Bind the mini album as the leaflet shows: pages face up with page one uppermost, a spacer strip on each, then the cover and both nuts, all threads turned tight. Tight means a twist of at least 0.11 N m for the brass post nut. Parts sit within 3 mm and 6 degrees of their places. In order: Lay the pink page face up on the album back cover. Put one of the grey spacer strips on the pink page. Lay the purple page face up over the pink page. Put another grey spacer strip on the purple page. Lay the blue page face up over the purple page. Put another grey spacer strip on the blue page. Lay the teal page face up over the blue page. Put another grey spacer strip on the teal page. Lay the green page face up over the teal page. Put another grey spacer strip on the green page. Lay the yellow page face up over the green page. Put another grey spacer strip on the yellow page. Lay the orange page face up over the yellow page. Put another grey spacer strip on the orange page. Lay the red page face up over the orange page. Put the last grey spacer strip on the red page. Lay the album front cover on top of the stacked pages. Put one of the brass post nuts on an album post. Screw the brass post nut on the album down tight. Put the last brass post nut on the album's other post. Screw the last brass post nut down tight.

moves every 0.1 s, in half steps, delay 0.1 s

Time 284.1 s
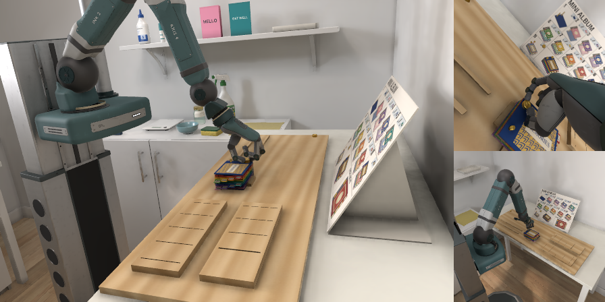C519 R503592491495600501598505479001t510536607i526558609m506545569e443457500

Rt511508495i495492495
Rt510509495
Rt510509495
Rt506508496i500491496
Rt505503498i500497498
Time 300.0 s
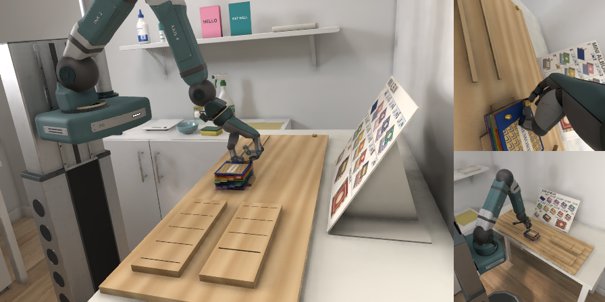C519 R503592491500596472598505519005t518532606i519560608m507544573e444457502

R498502501502502499500t501509496i501489494m500500497
R498502501505508501500t500511495i500487493m500500497
R499502498510514501500t501513493i501485491m500500497
R499502498515522502500t502515492i502483490m500500497
R499502498520528502500t502517490i501482488m500500497
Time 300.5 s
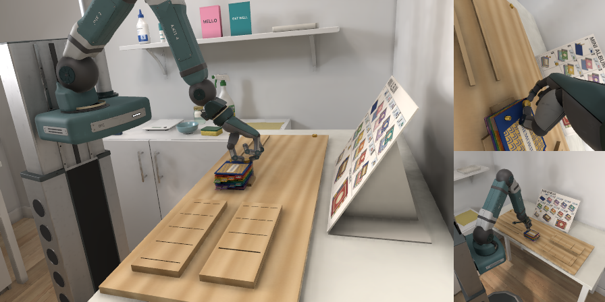C519 R503592491498597477599505512004t518532606i522560608m507544568e443457502

R499502498522532501500t502519489i500480487m500500497
R498502497521534499500t504519489m500500497
R500502496521534499500t506519489
R497502495521534497500m500501498
R497502495520534495500
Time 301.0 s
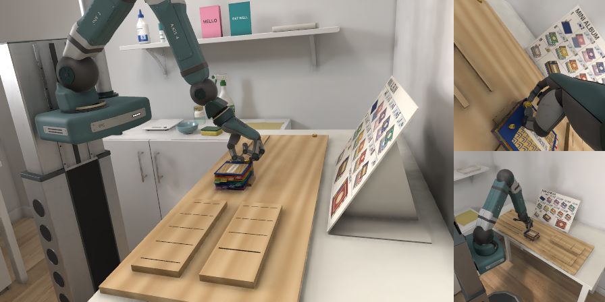C519 R503592491494600497599505485004t513533606i519560608m507544564e443457501

R497502495520534495500
R497504495520534495500
R495504496521534492500
R495504496520534490500
R495504496520532490500
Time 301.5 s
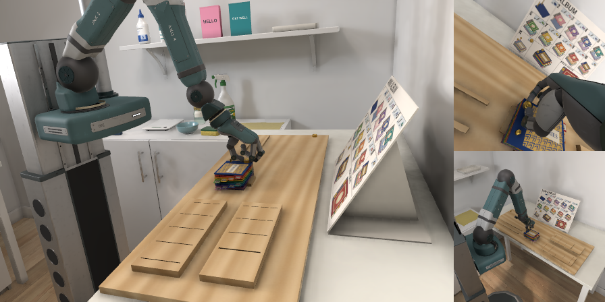C519 R503592492502599516590505457004t513533606i519560608m507545563e443457500

R495504496516526493500t509519488i503481487
R495504496510518494500
R496504498507510496500
R496504498
hold
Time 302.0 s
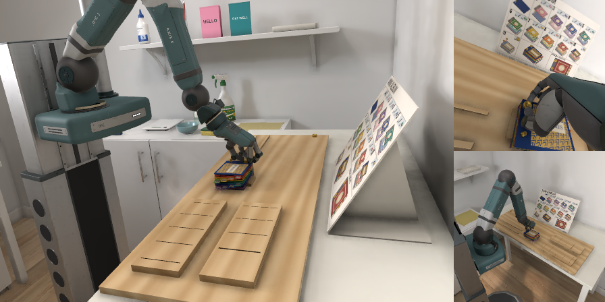C519 R503592492512596525582505443004t514533607i519560608m507545563e444457499

hold
R500500500500500500500
hold
hold
hold
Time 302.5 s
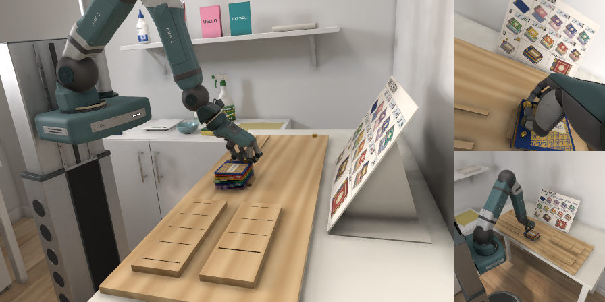C519 R503592492512596525582505443004t514533607i519560608m507545563e444457499

Rt508518489i503483489
Rt504508496i501492496
Rt500499500i500501500
Rt500497500i500503500
Rt499495500i499505500
Rt500494501i499506499m500499504
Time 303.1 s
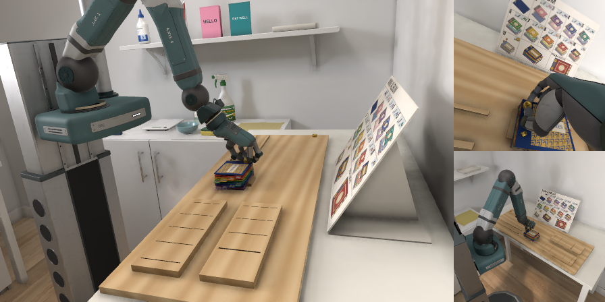C519 R503592492512596525582505443006t514532606i519561608m507545563e444457499

Rt502497500i499504499m500498507
Rt503500500i500501500m500498507
Rm500500506
Rm500501505
hold
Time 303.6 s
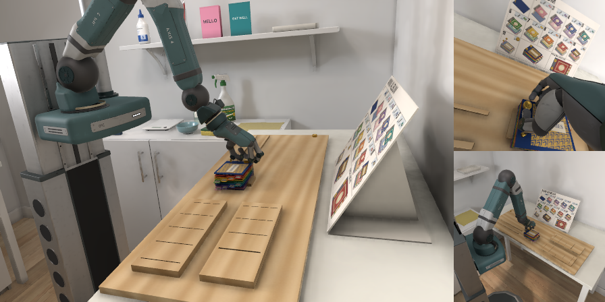C519 R503592492512596525582505443012t517528607i518566608m507543572e444457499

hold
Rt500498500i499501500
hold
R500496500
R499488498
R500480500t500501499i500498499
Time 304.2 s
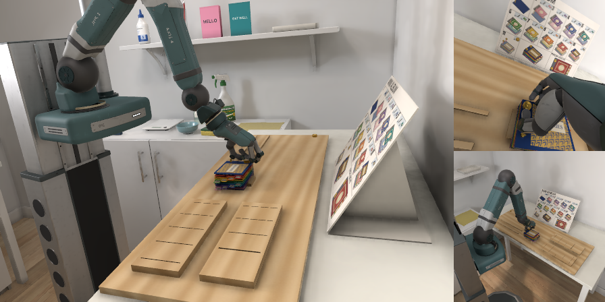C519 R503591492512596525582505443014t517526607i517567608m507544574e443457499

R506472510498496501500t501504499i501496499m500500499
R520472525498490501500t500501500i500499500m499500500
R544484551497480502500t500501500
R562500573494472501500m500500501
R572508585492468502500
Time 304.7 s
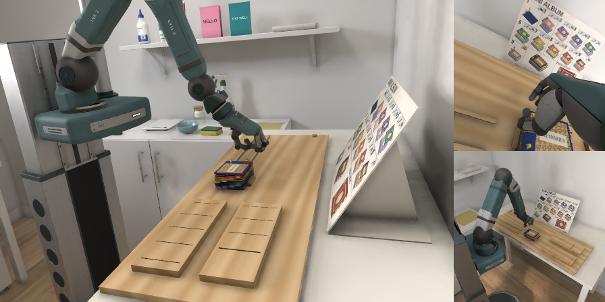C519 R509586499508597524587505452011t517528606i517565608m506544574e441454502

R571508588491468501500
R569506589493468500500
R570506591493470500500
R572506590493470500500
R572506590492472498500
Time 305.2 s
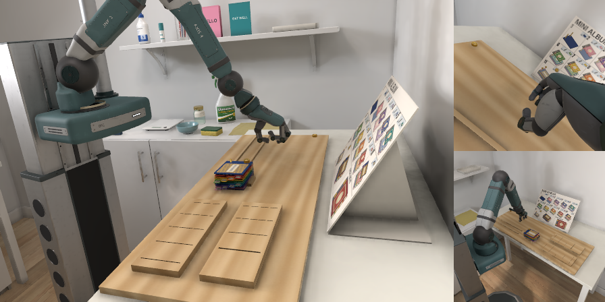C519 R527588520501598518597503478011t517529606i517566608m506544574e449461512

R569506589492472498500
R569508589492474498500
R569508589492476498500
R571506588493476497500
R571506588493476497500
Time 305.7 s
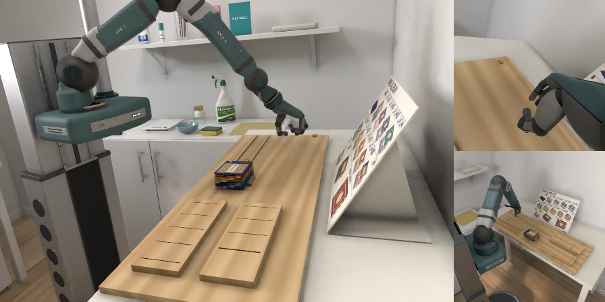C519 R545590542498599510600502502011t517529606i517566608m506544574e457472523

R569508589493476497500
R568508587493478497500
R568506587493478497500
R568506583493480497500
R561510575493482497500
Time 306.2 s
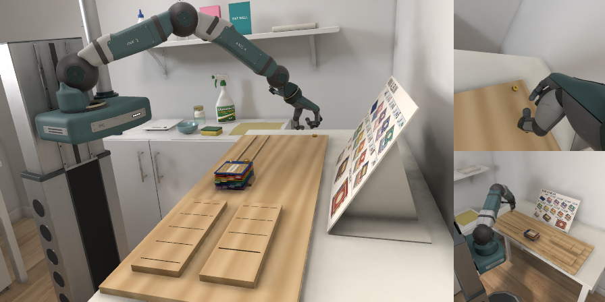C519 R563592565498600503598501522011t517529606i517566608m506544574e464490533

R542522552495488496500
R521528527498494497500t500496501i500504500
R508520509
Rt500497500
hold
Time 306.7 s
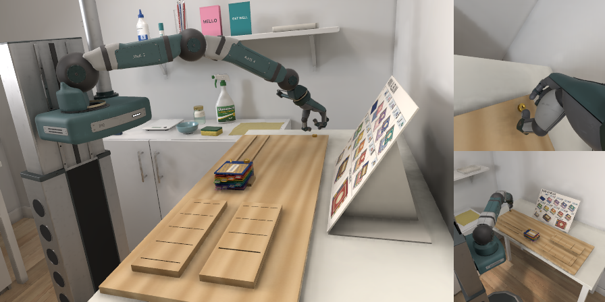C519 R571597574499600500596501530016t517525607i517569608m506544574e468508538

hold
hold
R500500500500500500500
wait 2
R500514500
R500526500
R498530501
R500524500
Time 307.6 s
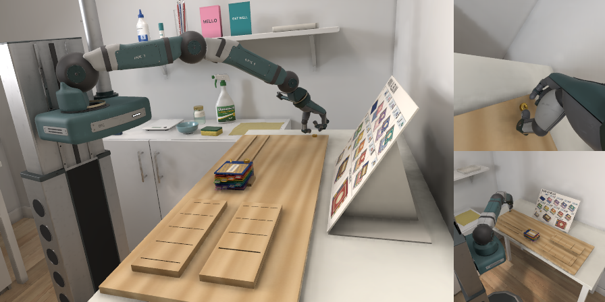C519 R571600574499600500596501530017t517525606i517570608m506544574e468511538

R499516498
R499508498
hold
hold
R500500500t500505500i500495500
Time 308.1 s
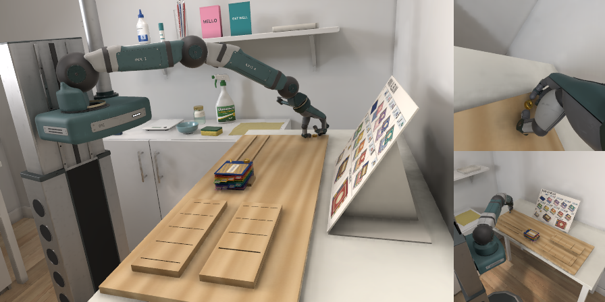C519 R571603574499600500596501530017t517525606i517570608m506544574e468514538

hold
Ri500495500
Ri501495500
Ri501495500
Rt501502500i501495500
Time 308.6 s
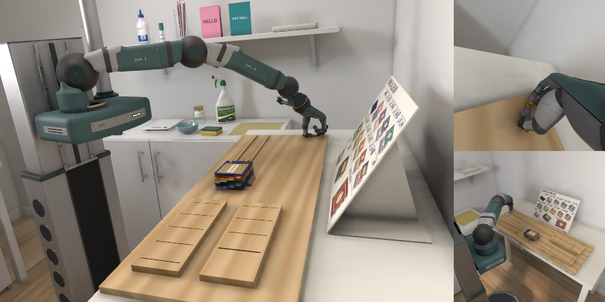C519 R571603574499600500596501530008t517530606i518563608m506544574e468514538

Rt500503500i500495500
Rt500500499i500499499
Rt500502498i500498498m500500498
Rt501504498i501496497m500500497
Rm500500497
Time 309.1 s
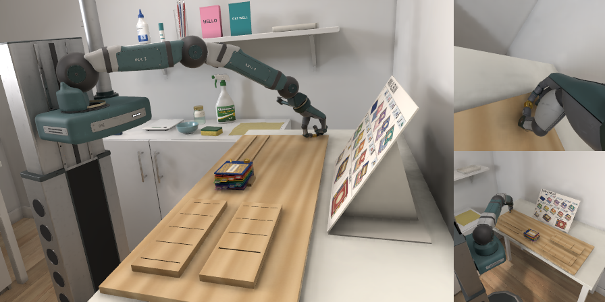C519 R571603574499600500596501530006t517531606i518560608m506544573e468514538

Rt500504499i501494498m500500497
Rm500500497
Rm500500497
Rm500500497
hold
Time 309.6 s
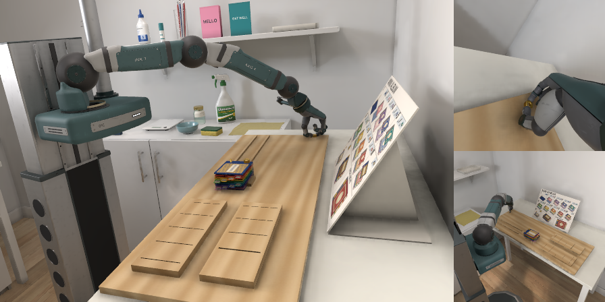C519 R571603574499600500596501530005t518532606i518560608m507544568e468514538

R500492500m500500497
R499484498
R492472491m500500497
R478466478499502498500
R455468455500504500500
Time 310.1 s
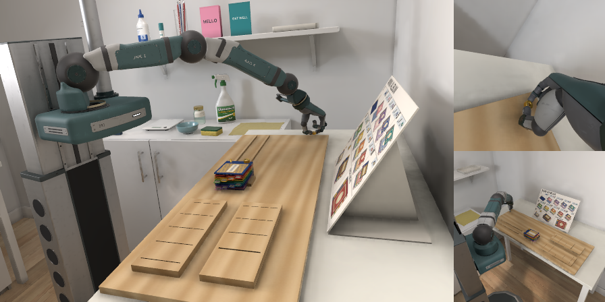C519 R570599573500600500596500529005t518532607i518560608m507544564e468510538

R432478433500508500500m500501499
R421484421500508500500
R420486420499508503500
R420488420499510503500
R419488418499512503500
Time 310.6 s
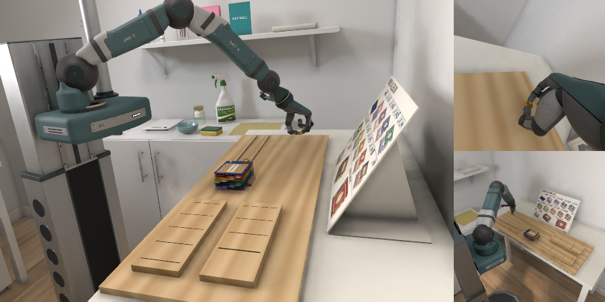C519 R552594556500600500597500523005t518532607i518560608m507545563e462484531

R419488415499512503500
R420486417499512503500
R420488417499512503500
R420486417498514501500
R420486417500514500500
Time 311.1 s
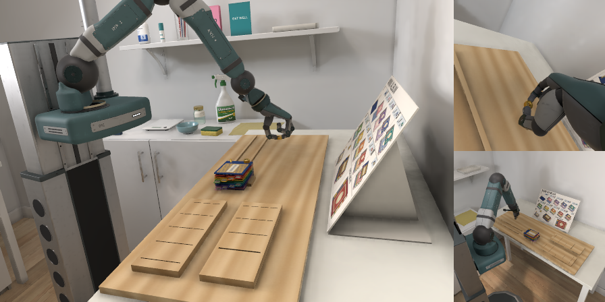C519 R529590533500600500599500511005t518532607i518560608m507545563e452465520

R419488415499516503500
R419488415499516503500
R419488415499518503500
R419486415498520501500
R421486414498520501500
